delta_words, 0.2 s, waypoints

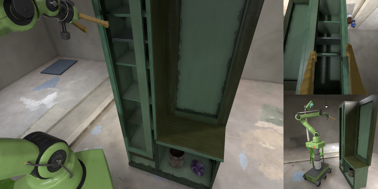R -218 209 771, 33 53 78, -95 19 26, 96. Camera 1639, -5 61 79, 100 9 0

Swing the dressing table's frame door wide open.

R right 0 tipaway 0
